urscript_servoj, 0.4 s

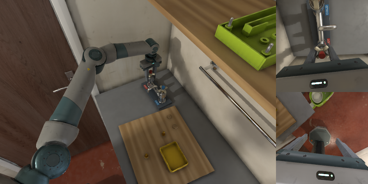R joints 109 14 -72 123 -62 98 -66, 362 3 328, 0 0 -100, 0 -100 0, 128. L joints 53 106 -80 57 113 -74 -90, 188 939 93, 0 0 -100, -63 -78 0, 43. Torso joints 683. Camera 431 202 956, -26 55 -79, 93 36 -5
servoj([1.9024, 0.2515, -1.2547, 2.1491, -1.0803, 1.7087, -1.1565]) # right
rq_move(0) # right
servoj([0.9228, 1.8458, -1.3974, 0.9882, 1.9687, -1.2911, -1.5728]) # left
rq_move(169) # left
set_torso([0.683])

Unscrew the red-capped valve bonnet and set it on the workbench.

servoj([1.9035, 0.2517, -1.2536, 2.1490, -1.0788, 1.7090, -1.1564]) # right
servoj([0.7840, 1.8589, -1.3470, 0.9992, 2.0487, -1.2435, -0.5505]) # left
rq_move(189) # left
